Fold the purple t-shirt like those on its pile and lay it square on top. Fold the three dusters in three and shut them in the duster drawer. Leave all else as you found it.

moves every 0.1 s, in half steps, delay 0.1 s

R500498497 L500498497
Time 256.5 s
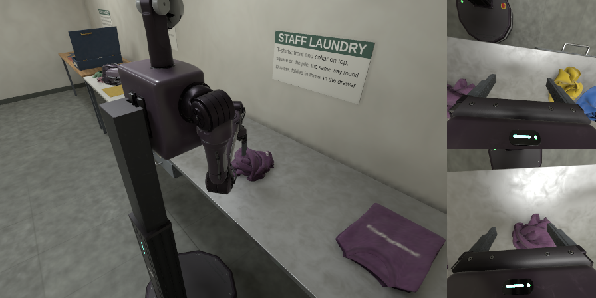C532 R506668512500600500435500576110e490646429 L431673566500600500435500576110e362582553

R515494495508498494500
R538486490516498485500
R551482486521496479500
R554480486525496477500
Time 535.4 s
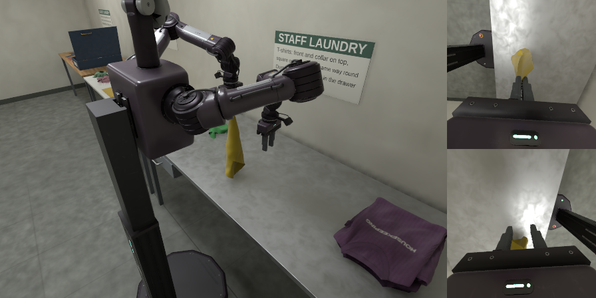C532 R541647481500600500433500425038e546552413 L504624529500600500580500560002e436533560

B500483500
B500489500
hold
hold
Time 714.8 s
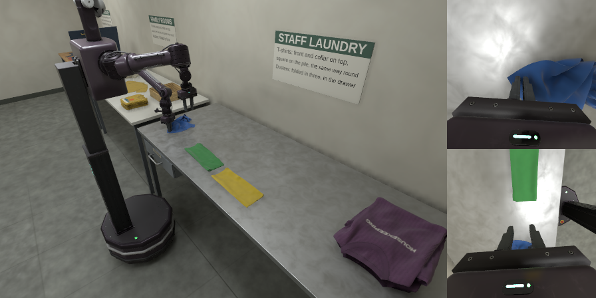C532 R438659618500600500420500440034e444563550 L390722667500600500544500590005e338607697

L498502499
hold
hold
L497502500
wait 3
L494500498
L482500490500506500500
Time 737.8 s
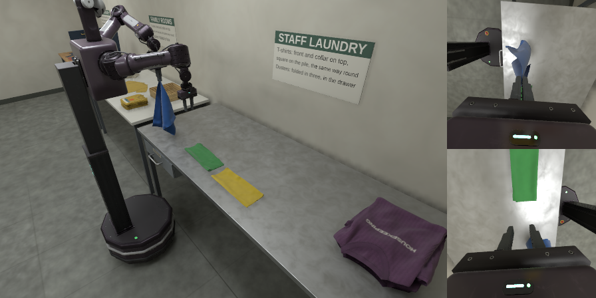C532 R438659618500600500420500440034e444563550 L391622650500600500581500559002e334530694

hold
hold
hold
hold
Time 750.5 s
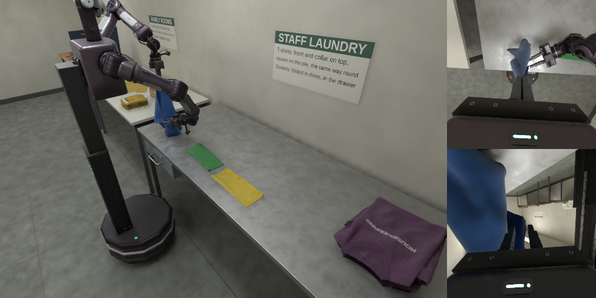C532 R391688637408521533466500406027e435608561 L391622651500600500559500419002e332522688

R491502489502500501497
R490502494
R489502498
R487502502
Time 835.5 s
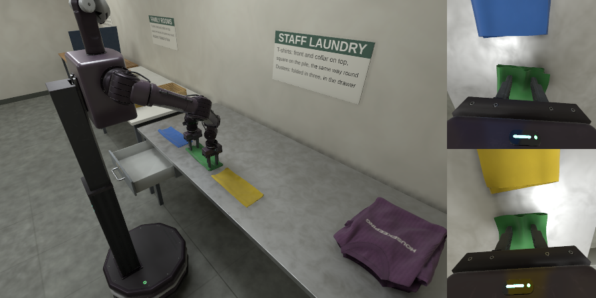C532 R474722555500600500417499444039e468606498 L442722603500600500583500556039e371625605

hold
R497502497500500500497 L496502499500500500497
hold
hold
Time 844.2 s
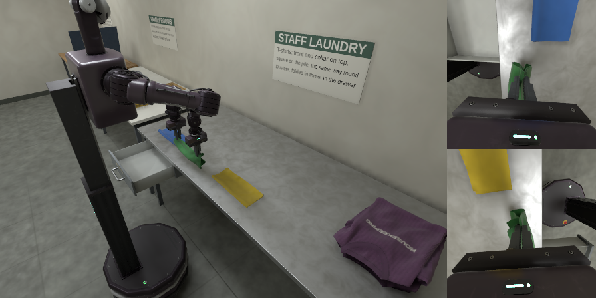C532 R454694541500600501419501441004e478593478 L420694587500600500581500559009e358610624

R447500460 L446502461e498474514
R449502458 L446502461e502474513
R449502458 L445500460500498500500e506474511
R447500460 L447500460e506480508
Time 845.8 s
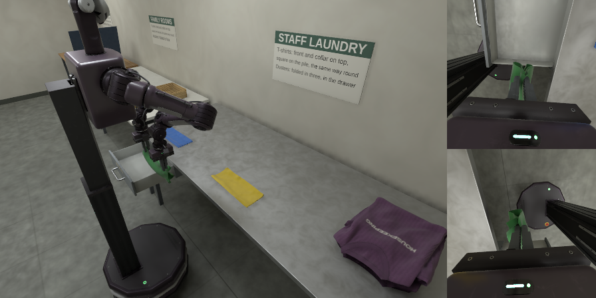C532 R416695513500600500420500440004e475603473 L380695559500600500580499560009e355608626

L498498499500498500500 B500508500
B500518500
B500528500
B500537500
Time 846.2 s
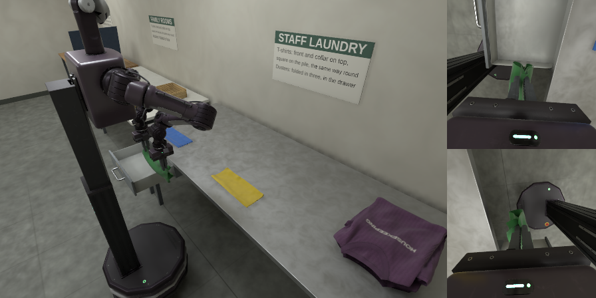C532 R414695515500600500420500440004e472603476 L379695561500600501580499560009e352608629

B499545501
B499551501
B500556500
B500559500
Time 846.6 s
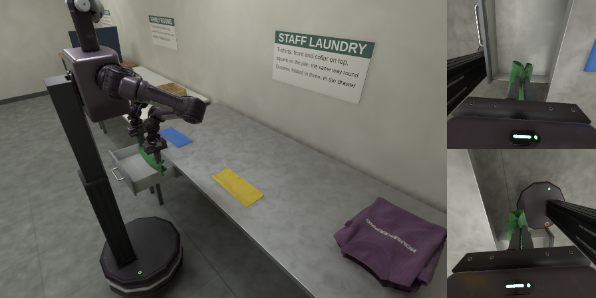C532 R402695531500600500420500439004e461604491 L367695577500600500580500560009e340608644

L498500499 B499560500
B499560500
B500559500
B500556501
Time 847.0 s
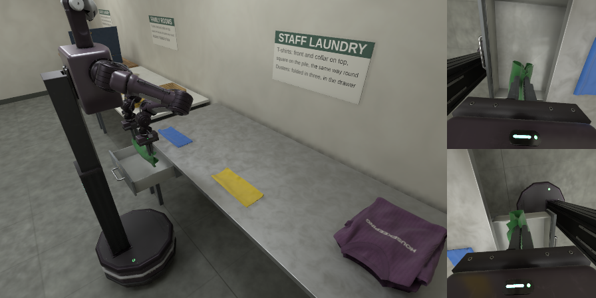C532 R386695552500600500420500439004e445603512 L351695598500600500580500560009e325608665

B499550501
B499544500
B500536500
B500527500
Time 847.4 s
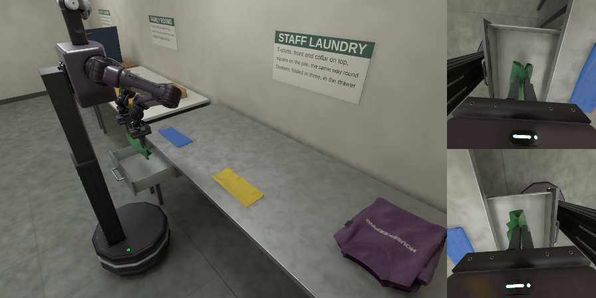C532 R372695570500600500421500439004e431603530 L336695617501600500580500561009e311608683

B500518500
B500508500
hold
hold
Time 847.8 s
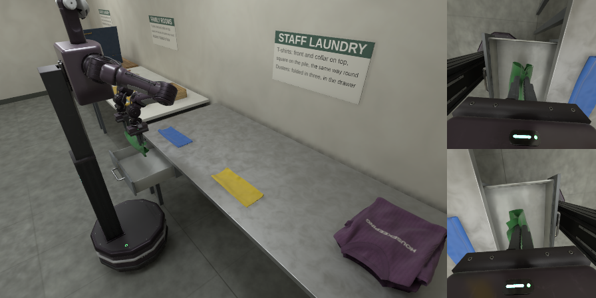C532 R367695577500600500421500439004e426603537 L331695623501600500580500560009e306609690

B500500500
hold
L496500502
R497510500498500499500 L497516500
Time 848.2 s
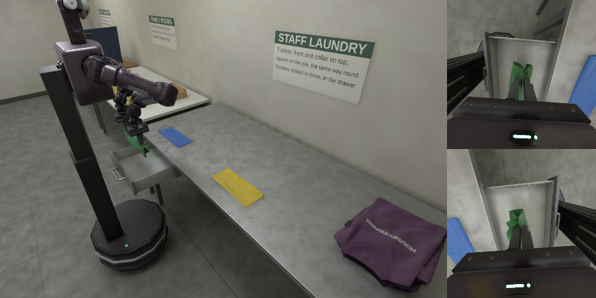C532 R367695576500600500421500439004e426603537 L332695622500600500580500561009e306608690

R498526496 L500536494
R500532494497500497500 L501546493
R501532493 L501548493
R500532494497500497500 L500548494
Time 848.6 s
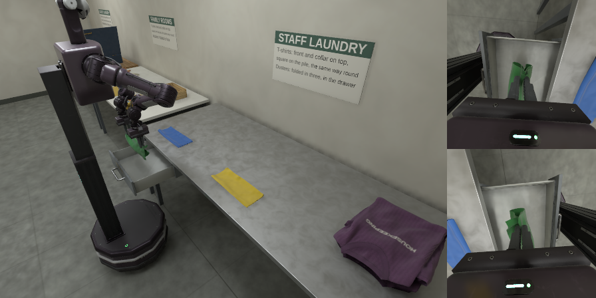C532 R367700576501600498421500439004e425606538 L332702622500600500580500561009e305611688

R500534494 L500548494
R497534495497498497500 L501548496500498500497
R500532494 L500548494
R498532496498500496500 L500548494e509512489
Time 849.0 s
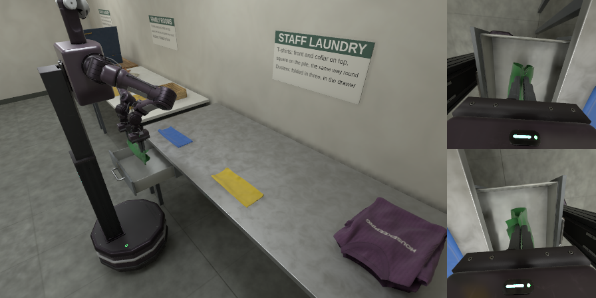C532 R367707575502600496421499439004e423609539 L332713621500600501579500561007e304615686

R500532494 L500548494
R497532497497500497500 L501550496
R494532500495500496500e488516524 L498552496
R495532503495500496500e485518527 L498554499
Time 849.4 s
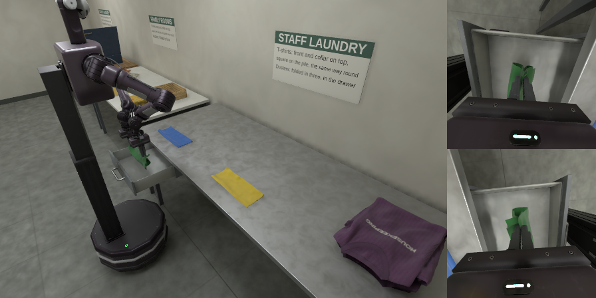C532 R367715574504600494421500439004e421613540 L333724620500600501579500561006e306619683

R495532503495500496500e483518523 L497556500
R493532502495500496500e482520521 L498554499
R493532502495500496500 L498552499
R494526500 L500540500
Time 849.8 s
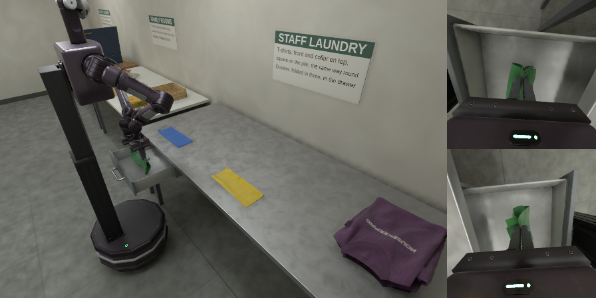C532 R366723576508599490421500439004e416619547 L333738620500600501579500561006e308624678

R497516500498500499500 L498524499
R497510500 L498516499
R498510499498500499500 L498516499
R498510499 L498516499
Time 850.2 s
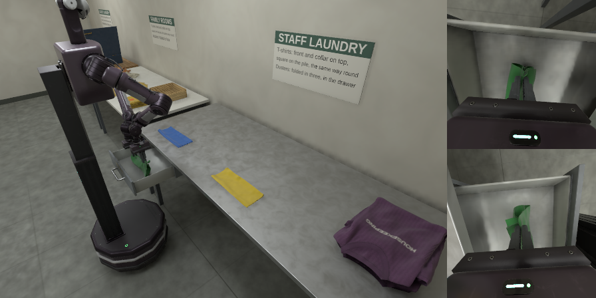C532 R365727576509599489421500439004e414620548 L333744620500600500579500561006e308626675

R497510500 L498514499
R497510500498500499500 L497514500
R497510500 L498516499
R498510499 L500516500
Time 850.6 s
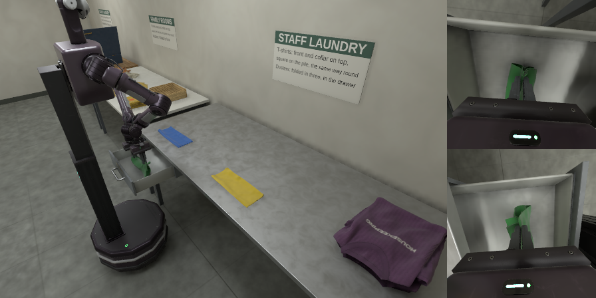C532 R365730576509599487421500439004e413622549 L332747620500600500579500561006e309627674

R497510497498500499500 L500514500
R497510497 L498516499
R498510499 L498516499
L498510499
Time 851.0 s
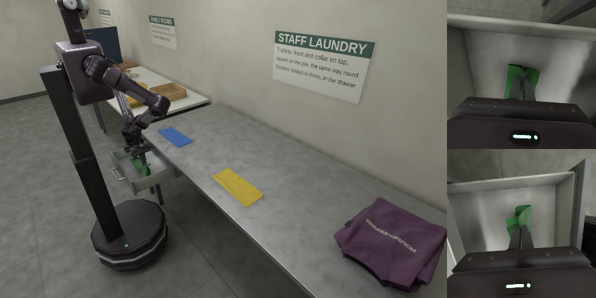C532 R365732576510599487421500439004e412623550 L333751620500600500579500561006e309629672

hold
R500500500 L499502502
R500500500500500497500
hold
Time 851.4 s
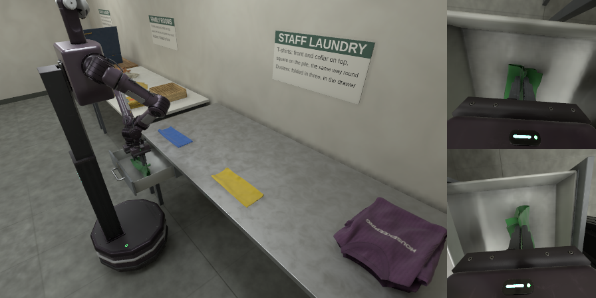C532 R365733576510599487421500439004e412623550 L333752620500600500579500561006e309629671

R498498499500500500500
hold
hold
hold
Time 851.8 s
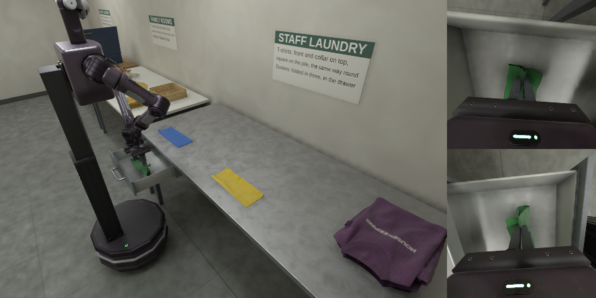C532 R365733576510599487421500439004e411623550 L333752620500600500579500561006e309629671

L499502502500500500509
L499500502
hold
hold
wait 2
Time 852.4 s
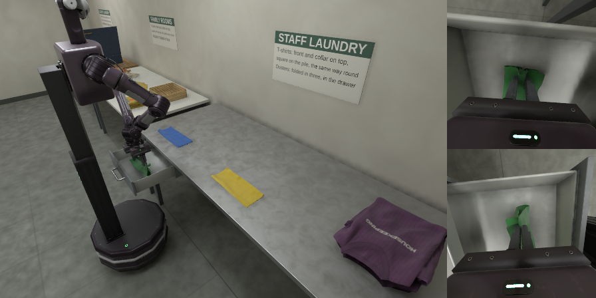C532 R365733576510599487421500439004e411623550 L333752620500600500579500561015e309629672

L498500499500500500507
hold
L500500497500500500506
hold
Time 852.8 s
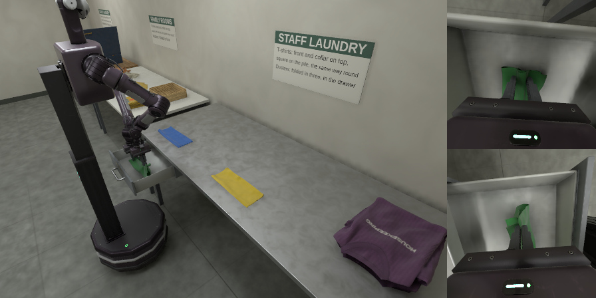C532 R365733576510599487421500439004e411623550 L332752620500600500579500561028e309629671

L500500500500498500507
hold
L497500500500500500507
L498500499
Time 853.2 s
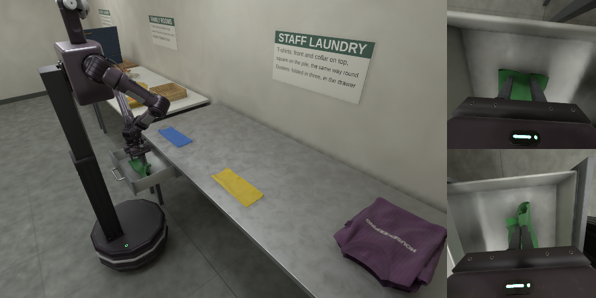C532 R365733576510599487421500439004e411623550 L333752620500600500579500562041e309629671

L498500499501500498506
hold
L498500499500500500505
hold
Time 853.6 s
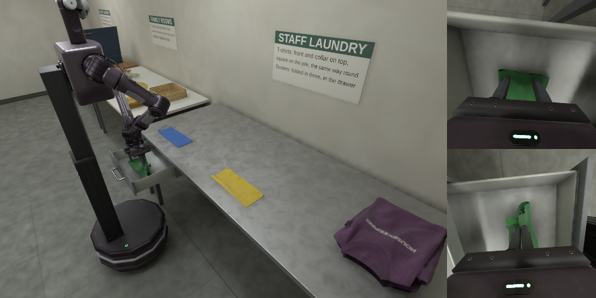C532 R365733576510599487421500439004e411623550 L332752620500600500579500561053e309629671

hold
L498502499
hold
hold
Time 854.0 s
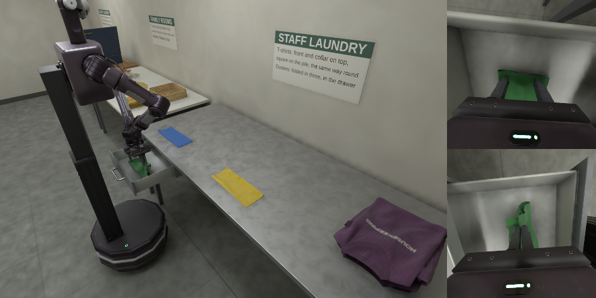C532 R365733576510599487421500439004e411623550 L332753620500600500579500561053e309629671

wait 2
R500510497502500501500
R503518497503500503500
R503522497505500504500
R503522497505500504500
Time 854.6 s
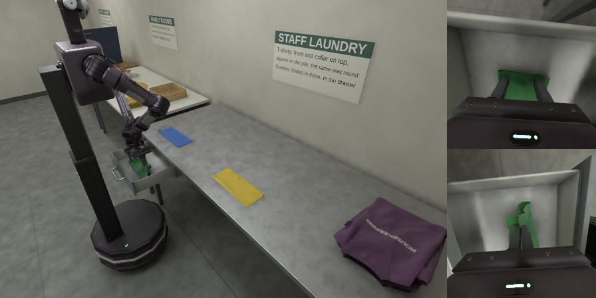C532 R365735576509599487421500439004e411623549 L332753620500600500579500561053e309629671

R502522494505500504500
R502520494506500502500
R501520496506500502500
R503520497505500504500
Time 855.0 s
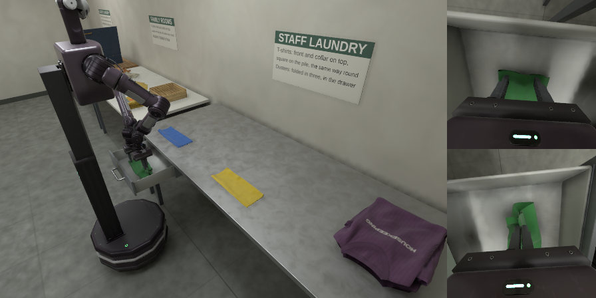C532 R366740575507599491421500439004e412623547 L332753620500600500579500561053e309629671

R503520497506500505500e502504483
R503518497506498505500e498506477
R503518497505500504500e497506479 L501498498
R503518497505500504500e497506485
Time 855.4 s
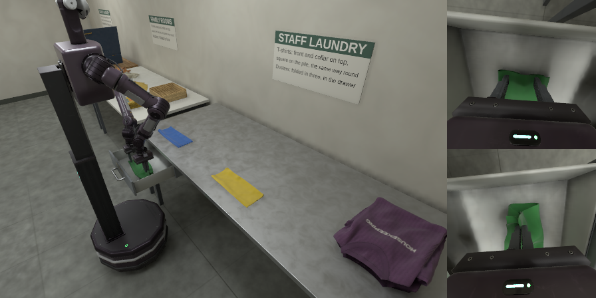C532 R366744575504600495421500439004e412624544 L332753620500600500579500561053e309629671

R500512497e498504490
hold
hold
R500498500501500498500
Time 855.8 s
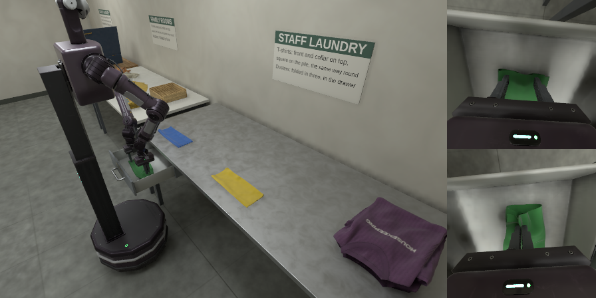C532 R367747574502600497421499439004e411625542 L333752620500600500579500561053e309629671

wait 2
R498500499
hold
R497500500
hold
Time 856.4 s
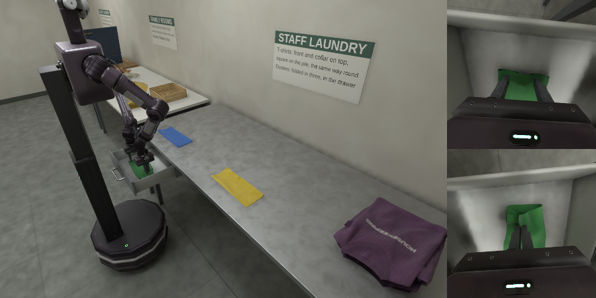C532 R367747574502600497421500439004e411625542 L333753620500600500579500561053e309629671

hold
R498500499
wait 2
R500500500
R501504498502500501500
R503508497
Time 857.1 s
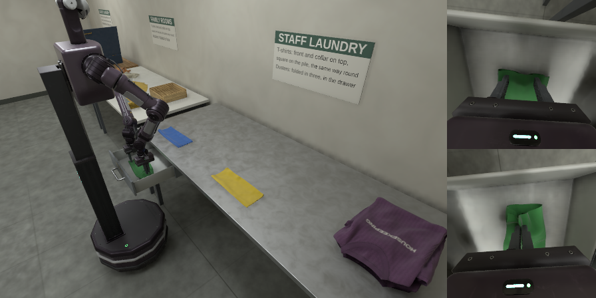C532 R367747575502600497421500439004e411625542 L333753620500600500579500561053e309629671

R504510495502500501500
R501510496
R501510496502500501500
R503508497
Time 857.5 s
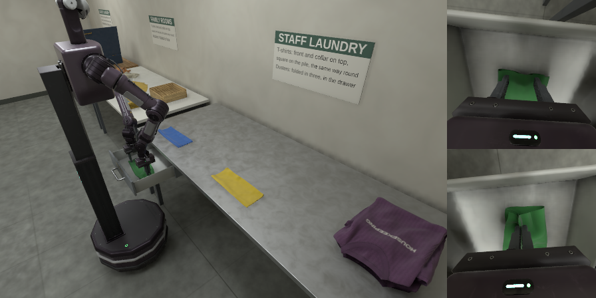C532 R368750574501600498421500439004e411625541 L333753620500600500579500561053e309629671

R503508497502500501500e498504487
R501508496e496506483
R503508497502500501500e496506486
R501506498
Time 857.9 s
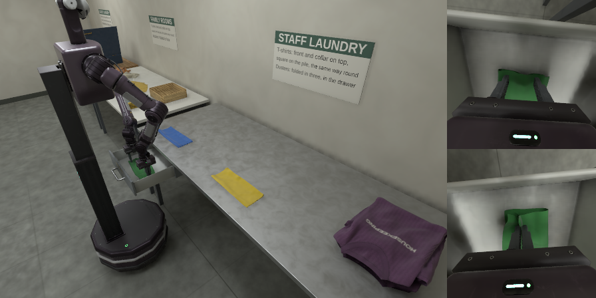C532 R369752573500600499421500439004e410626539 L333753620500600500579500561053e309629671

hold
hold
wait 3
R500502500
hold
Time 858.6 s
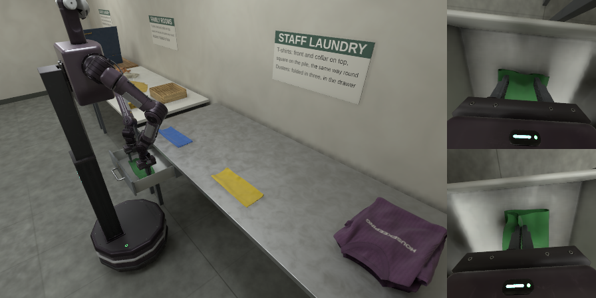C532 R369752573500600500421500439004e410627538 L333753620500600500579500561053e309630671

R498502499
R498502499
R498502499500500500506
hold
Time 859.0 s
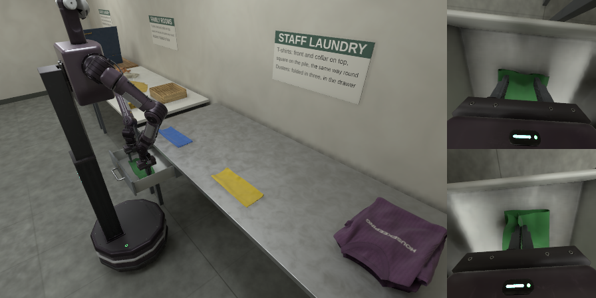C532 R369753573500600500421500439004e409627538 L333753620500600500579500561053e309630671

hold
hold
hold
R498498499
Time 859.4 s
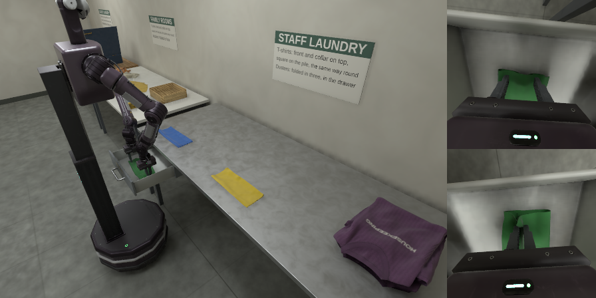C532 R369753573500600499421499439009e409627538 L333753620500600500579500561053e309630671

R498498499500500500508
hold
R500502500
hold
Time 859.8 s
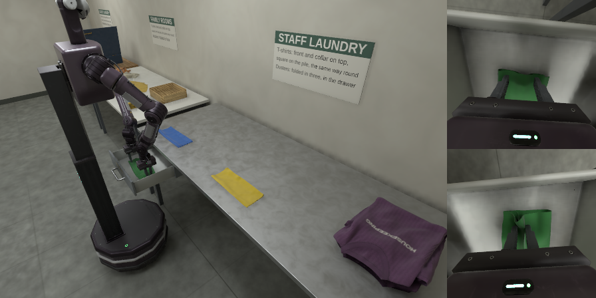C532 R369753573500600499421499439017e409627538 L333753620500600500579500561053e309630671

R498502499
R498502499
R498502499
R497502500
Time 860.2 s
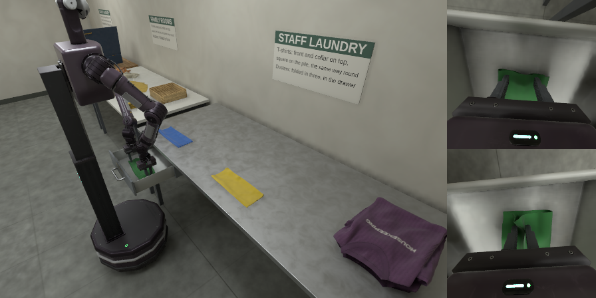C532 R369754573500600499421499439017e409627539 L333753620500600500579500561053e309630671

hold
hold
hold
hold
R498502499
hold
R498500499
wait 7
R500502500
hold
hold
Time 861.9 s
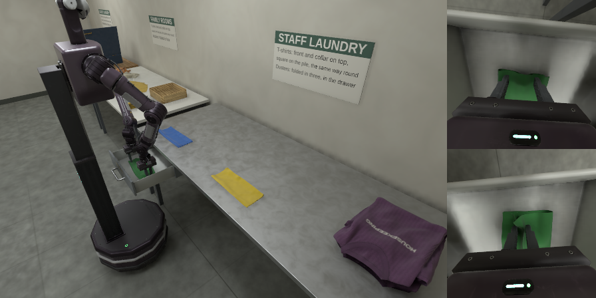C532 R369754573500600499421499439017e409628539 L333753620500600500579500561053e309630671

R498500499
hold
hold
hold
hold
hold
hold
R500502500
hold
R498500499
hold
hold
R498502499
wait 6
R498500499
hold
hold
R500502500
hold
hold
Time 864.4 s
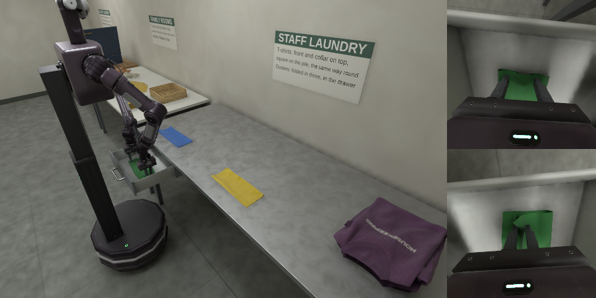C532 R369754573500600499421499439017e409628539 L333752620500600500579500561053e309630671

R498500499501500498507
hold
hold
hold
R498500499500500500508
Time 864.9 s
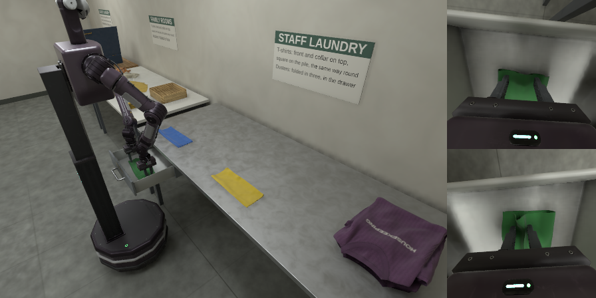C532 R369754573500600500421500439024e409628538 L333753620500600500579500561053e309630671

hold
R500502500
hold
R498500499500500500508
hold
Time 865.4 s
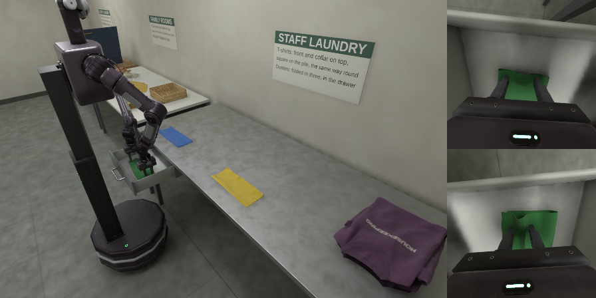C532 R369754573500600500421500439032e409628539 L333752620500600500579500561053e309630671

R498502499
hold
R498500499500500500506
hold
hold
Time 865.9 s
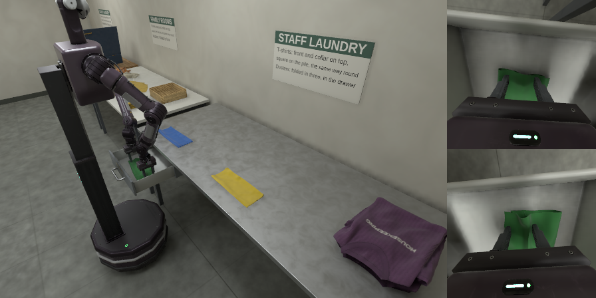C532 R369754573500600499421499439046e409628539 L333753620500600500579500561053e309630671

R498502499
R498502499501500498505
hold
R498502499
hold
